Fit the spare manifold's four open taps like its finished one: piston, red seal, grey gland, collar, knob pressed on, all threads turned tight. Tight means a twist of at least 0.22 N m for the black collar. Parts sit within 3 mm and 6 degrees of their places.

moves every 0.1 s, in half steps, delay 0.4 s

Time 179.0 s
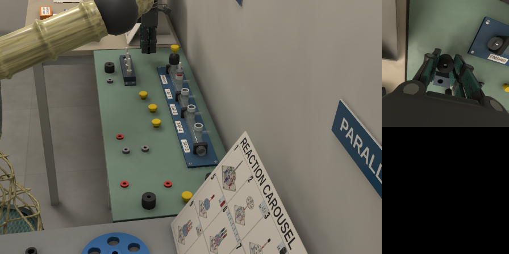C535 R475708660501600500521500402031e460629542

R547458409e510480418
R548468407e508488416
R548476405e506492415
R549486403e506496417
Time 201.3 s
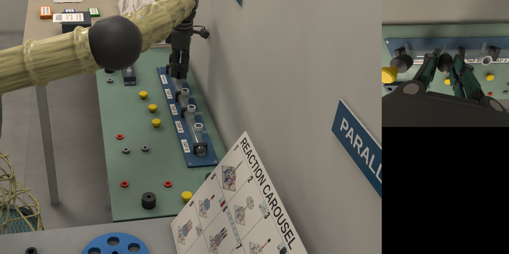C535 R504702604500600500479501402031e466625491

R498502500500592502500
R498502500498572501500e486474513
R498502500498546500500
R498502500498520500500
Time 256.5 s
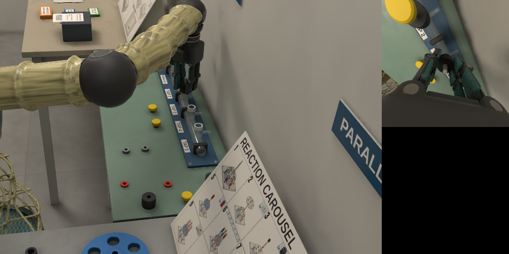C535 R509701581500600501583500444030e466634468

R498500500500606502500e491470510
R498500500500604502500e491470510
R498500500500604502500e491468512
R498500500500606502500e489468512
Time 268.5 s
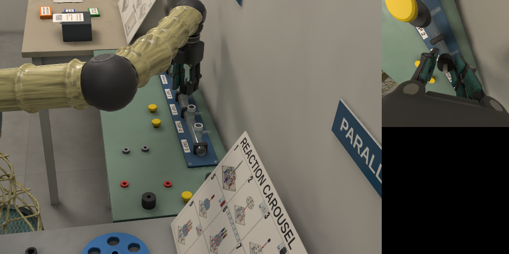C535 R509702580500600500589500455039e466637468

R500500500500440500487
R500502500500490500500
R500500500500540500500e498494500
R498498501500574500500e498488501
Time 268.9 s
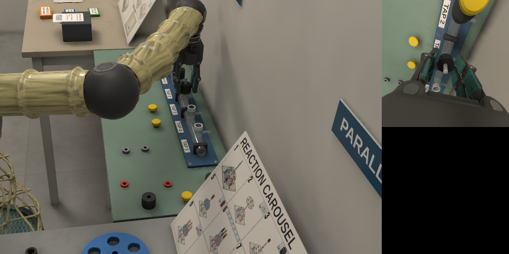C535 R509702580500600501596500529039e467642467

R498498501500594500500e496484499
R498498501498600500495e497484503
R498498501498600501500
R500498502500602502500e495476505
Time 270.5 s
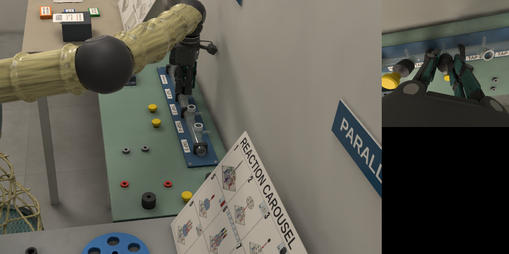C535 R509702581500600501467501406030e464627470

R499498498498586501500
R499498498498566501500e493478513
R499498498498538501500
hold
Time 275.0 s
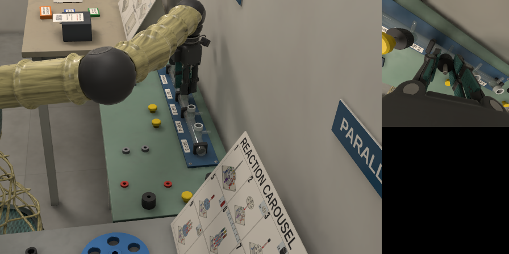C535 R509702581501600501544500410030e465633468

R498500500501558502500
R500500500500496500500e500500500
Re503512497
hold
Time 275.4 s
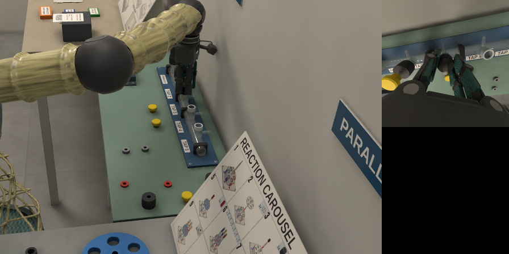C535 R509702581501600500474501403030e464628470

hold
hold
R500500500500510500500
R500500500500522500500
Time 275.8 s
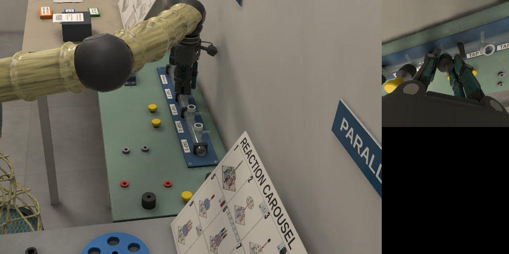C535 R509702581501600500463501407030e464627470

R500500500500520500500
hold
hold
R500500500500504500518
hold
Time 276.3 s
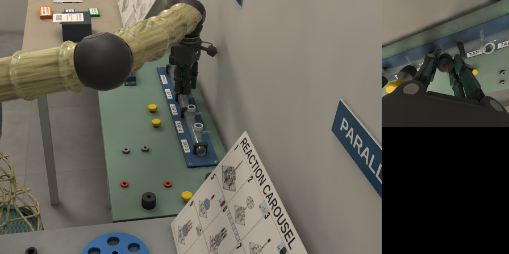C535 R509702581501600500458501409030e463626470

hold
hold
R498498501500500500500
R493492504500494500500
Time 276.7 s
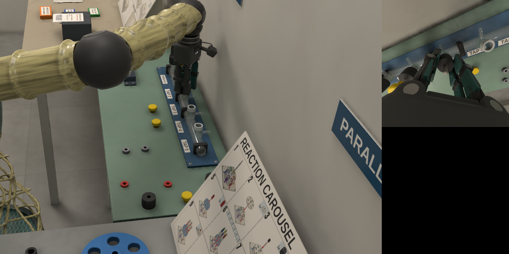C535 R509702581501600500455501411030e463626470

R482486508500488500500e500498500
R457480514500484502500e498494500
R436482517500478502500e495488497
R422496506500476500500e493492486
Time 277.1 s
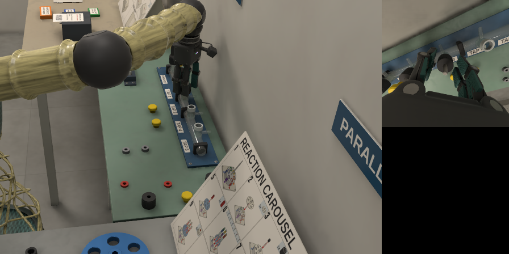C535 R509702581501600500454501411048e463626470

R420518489500474500500e493502471
R435542472500474500500e495514462
R453556466500476500500e499526463
R471550474500480502500e502526474
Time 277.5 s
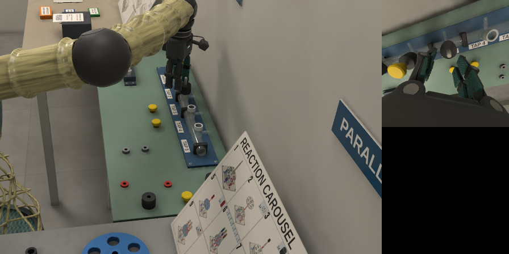C535 R500699583500600500465500406048e462624470

R487536486500486502500e503520486
R495518495
R499508498
R500502500
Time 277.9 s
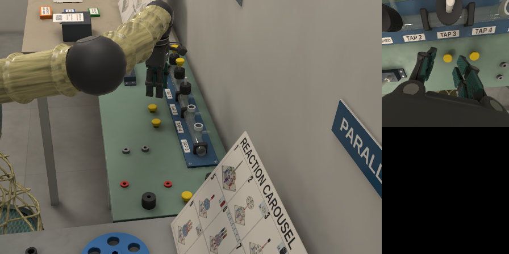C535 R486706579501600500484500401048e461626462

hold
hold
hold
R501512502
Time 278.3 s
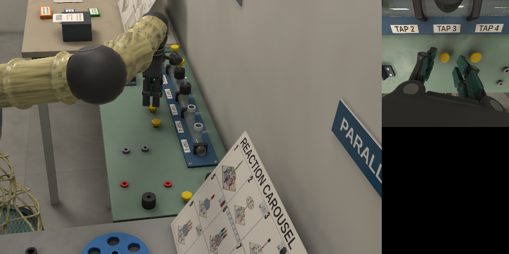C535 R484712577501600500490500400048e462629461

R501526504500502500500
R501532504
R500530502e508520502
R500522500
R500514500
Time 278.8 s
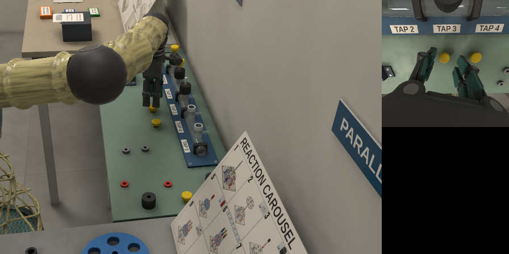C535 R484713577500600500490500401048e462629461

hold
hold
R500500500500500500460
R500500500500500500460
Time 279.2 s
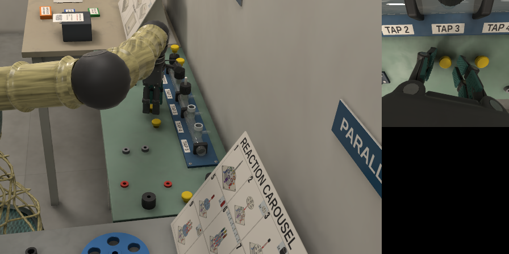C535 R485719577500600500489500401048e463633462

R500500500500500500460
R500500500500500500468
hold
hold
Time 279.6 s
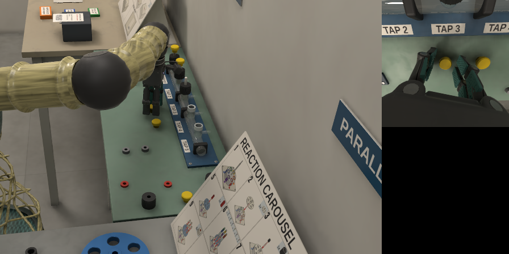C535 R485720577500600500489500401048e463633462

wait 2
R500488502500496500500
R500470500500492500500
R504444501500488500500e491480494
R512424503500486500500e489472495
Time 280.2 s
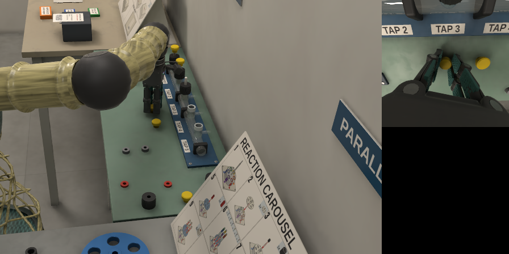C535 R485720577500600500489500401024e463633462

R526412504500484500500e489470502
R540408506500484500500e492472508
R553414509500484500500e496478516
R566424510498484500500e500482525
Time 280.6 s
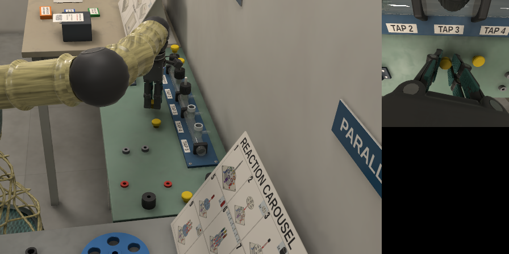C535 R485713577500600500495500400024e462630461

R571442511498484500500e505492530
R569460511500484500500e507500529
R551484508500486498500e507504520
R530502505500490498500e507506514
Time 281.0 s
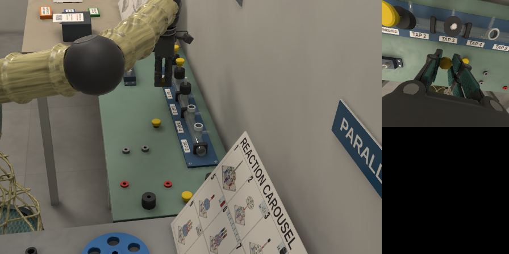C535 R493694578500600500507500400024e460624463

R512510503e505506505
R504508501e502506500
R500506500
hold
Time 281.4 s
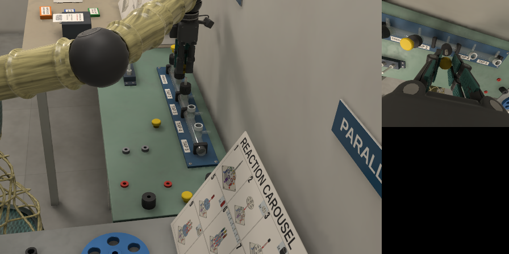C535 R506685580499600500517500402024e462624469

hold
hold
R500506500
R500512500
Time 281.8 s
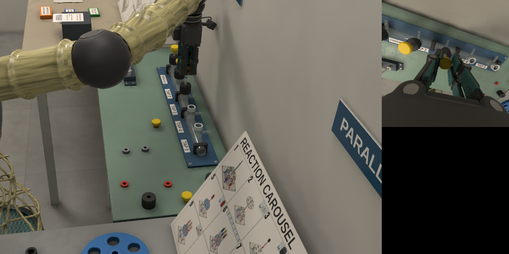C535 R509686581500600500520500402024e463625469

R500514500
R500512500
R500508500
R500506500
hold
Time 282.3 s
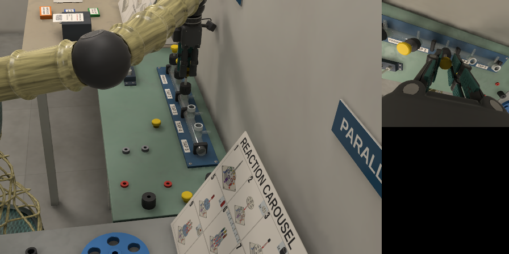C535 R509687581500600500520500402024e463625469

hold
hold
R498506501
R498512501
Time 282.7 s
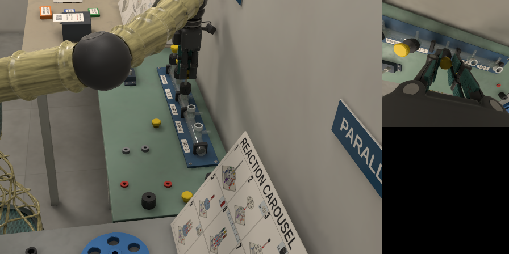C535 R509690581500600500520500402024e463626469

R500520500
R500524500e507518498
R500532500
R502538500
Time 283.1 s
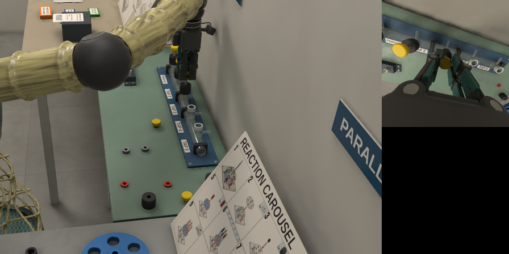C535 R509691581500600500520500402024e463626469

R500538500
R500536500
R500518500
R500500500
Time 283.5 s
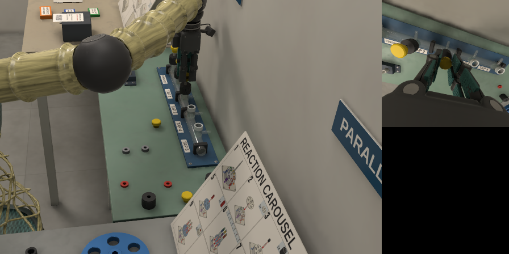C535 R509692581501600500520500402024e464627469

R500496500
hold
hold
R500498500
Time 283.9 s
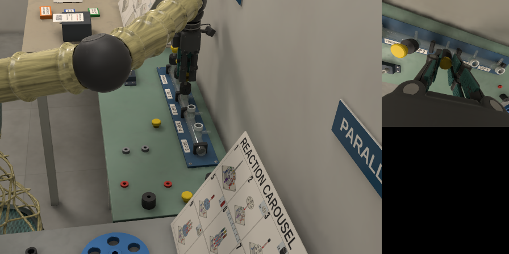C535 R509692581501600500520500402024e463627469

hold
hold
hold
R500500500
hold
hold
hold
R500500500500500500518
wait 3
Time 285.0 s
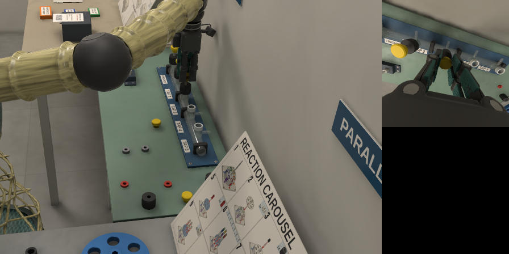C535 R509692581500600500520500402024e463626469

R498496501
R498484501
R494470507
R479458526e495478519
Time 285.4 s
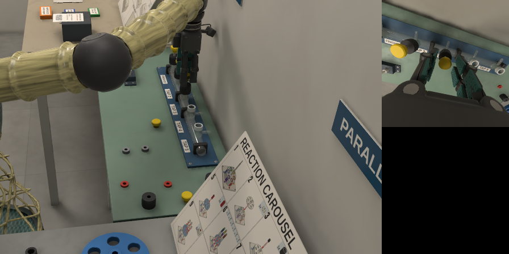C535 R509692581500600500520500402042e463626469

R460456546e498476533
R445466565498500500500e499476545
R436478575e501476556
R433490578e502482558
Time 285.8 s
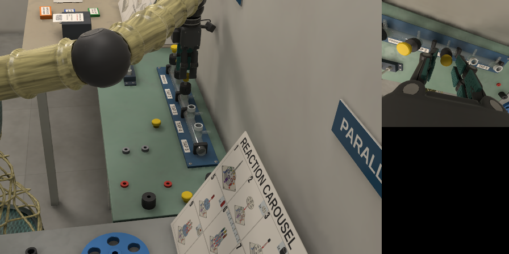C535 R508687582500600500520500402042e462624470

R435496579e502484560
R435502579e501488562
R433506578500500500486e501490564
R433512578e500494566
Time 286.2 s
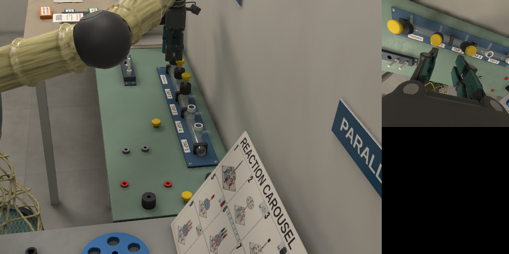C535 R497681594501600500520500402042e462619479

R434518576e500496568
R436526577e500502568
R439534572e500506568
R448546561e502514560
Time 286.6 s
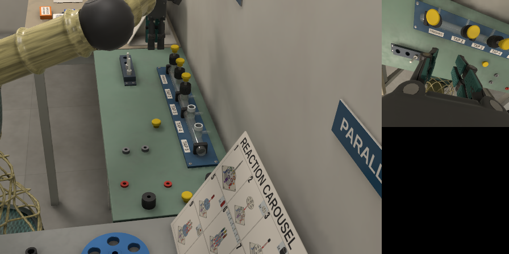C535 R481681614501600499520499402037e462616493

R459552548
R477544527
R491530510
R498516501
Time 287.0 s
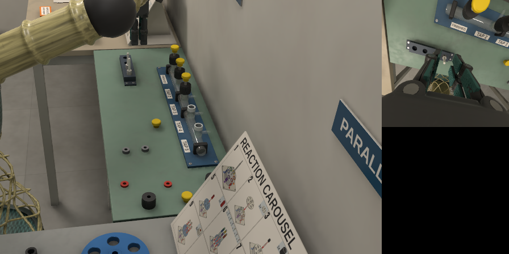C535 R467688630501600499520499402028e462616509

R500508500
R500504500
hold
hold
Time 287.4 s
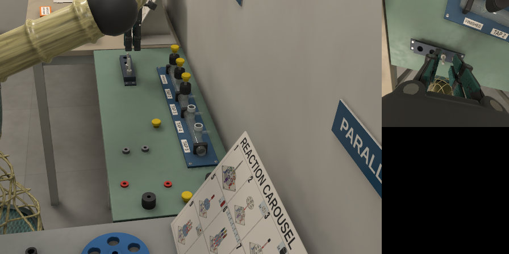C535 R463697635501600499520499402028e462618516

R500502500
R500514502e506514501
R499530504
R500540502
R498540501
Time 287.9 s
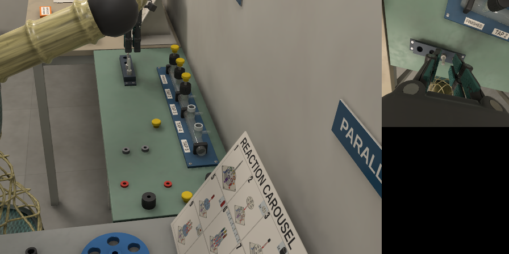C535 R463698635501600500520500402028e463619516

R498528500e506516499
R500514500
hold
R500500500
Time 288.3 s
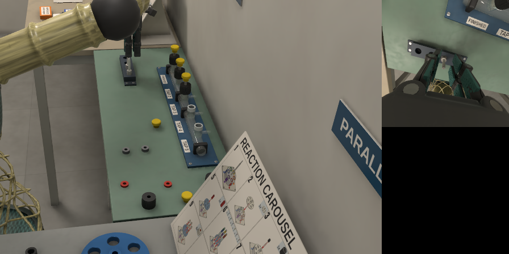C535 R463703635501600499520499402028e464622517

R500500500500500500472
hold
hold
R498502500
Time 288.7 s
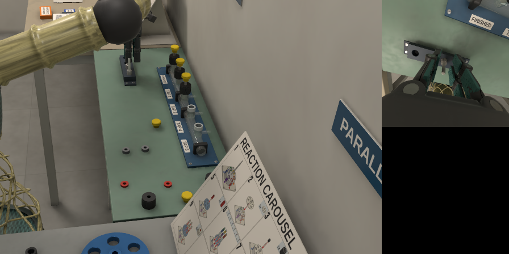C535 R463707635501600500520499402028e465624518

hold
hold
hold
R500488500
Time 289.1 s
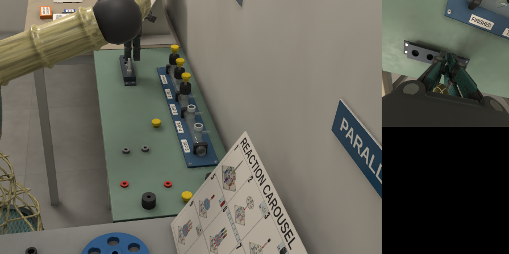C535 R463707635501600500520499402006e465624518

R500472500
R500444500e492478492
R500424498e490472489
R510418486e489468479
R519422472e490470465
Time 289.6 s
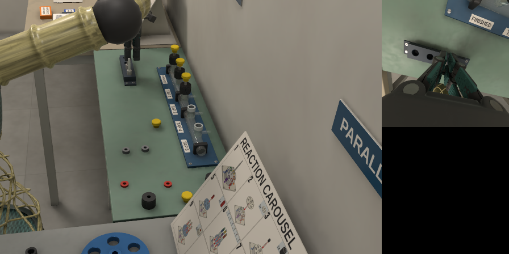C535 R463707635501600500520500402006e464624518

R535434449e494478447
R549448434e496484431
R556464423e500492426
R557474419e500498424
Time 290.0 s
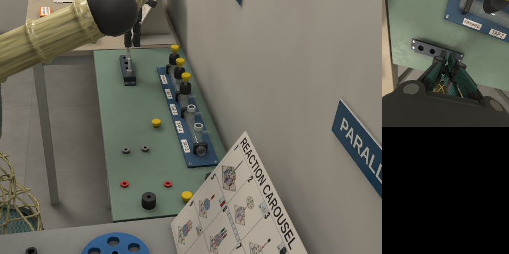C535 R463694635501600500520500402006e462617515

R557482417e498502423
R559488418e497506427
R559492418e497510429
R559496418e496512431
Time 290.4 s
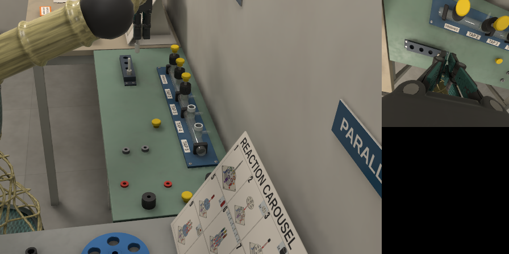C535 R473680620501600500520500402006e461614501

R558498415e496512433
R558500415500500500500e494514433
R559504418e492516438
R559506418e491516442
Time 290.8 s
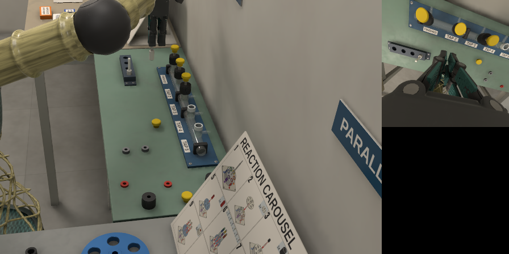C535 R486677602500600500520500402006e461615484

R559508418e491518442
R557510419e492520447
R553514425e493520453
R547516433e493518461
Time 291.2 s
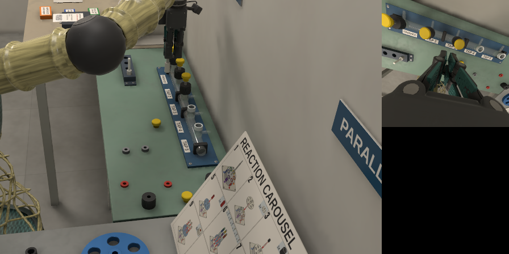C535 R500677583500600500520500402006e460619469

R534516453
R519512474
R507508489
R500508498
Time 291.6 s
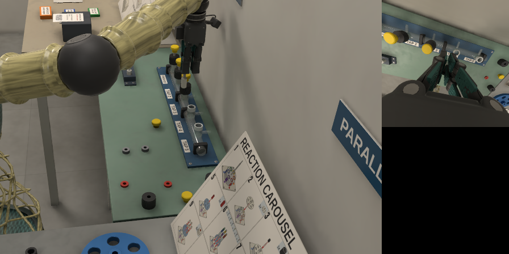C535 R512680566500600500520500402006e458623458

R500506500
R500504500
hold
R500500502
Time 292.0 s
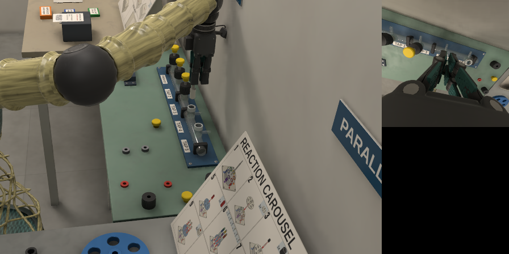C535 R517682558500600500520500402006e457625453

hold
hold
R498510500
R498520500
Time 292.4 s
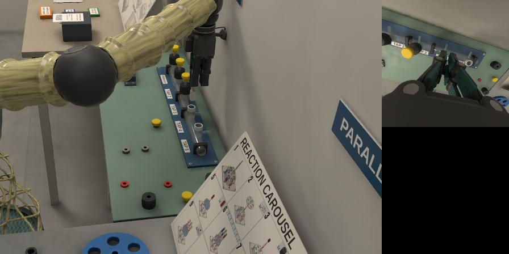C535 R517684558500600500520500402006e458626453

R500524500
R500522502e505516497
R500520502
R500522500
R500524500
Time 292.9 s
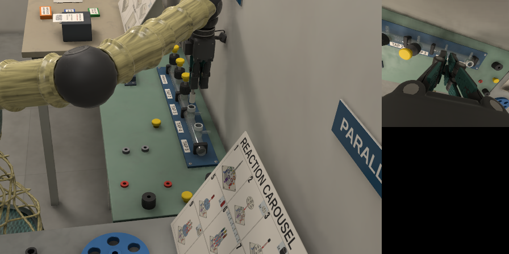C535 R517686558500600500520500402006e458626453

R498528501
R500526500
R500522500e505516497
R500516500
